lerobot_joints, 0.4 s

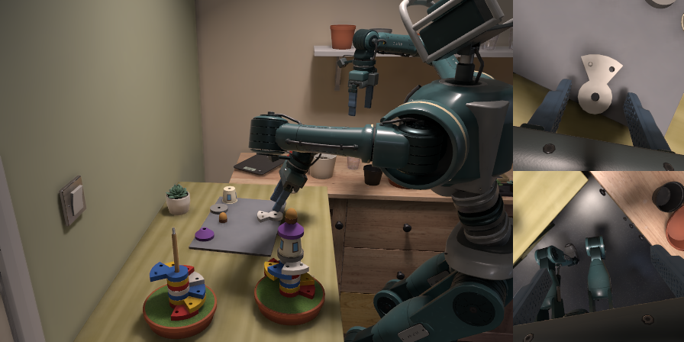R joints 123 54 -97 118 -64 98 -115, 361 -208 298, 0 0 -100, 0 -100 0, 110. L joints 91 21 -111 104 -117 87 128, 470 107 60, 35 30 -89, 64 -77 0, 59. Torso joints 321. Base. Camera -192 1098 649, 55 -74 -38, -81 -59 -1
{"right_j1.pos": 122.8, "right_j2.pos": 53.9, "right_j3.pos": -97.5, "right_j4.pos": 118.2, "right_j5.pos": -64.0, "right_j6.pos": 97.8, "right_j7.pos": -115.3, "right_grip.pos": 100, "left_j1.pos": 90.7, "left_j2.pos": 21.0, "left_j3.pos": -110.7, "left_j4.pos": 104.1, "left_j5.pos": -117.2, "left_j6.pos": 86.7, "left_j7.pos": 128.4, "left_grip.pos": 54, "t1.pos": 321.3, "forward.pos": 0.0, "left.pos": 0.0, "turn_left.pos": 0.0}

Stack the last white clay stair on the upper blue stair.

{"right_j1.pos": 122.9, "right_j2.pos": 53.9, "right_j3.pos": -97.5, "right_j4.pos": 118.1, "right_j5.pos": -63.9, "right_j6.pos": 97.9, "right_j7.pos": -115.3, "right_grip.pos": 100, "left_j1.pos": 88.4, "left_j2.pos": 19.6, "left_j3.pos": -113.2, "left_j4.pos": 101.8, "left_j5.pos": -119.4, "left_j6.pos": 84.2, "left_j7.pos": 130.0, "left_grip.pos": 54, "t1.pos": 320.9, "forward.pos": 0.0, "left.pos": 0.0, "turn_left.pos": 0.0}
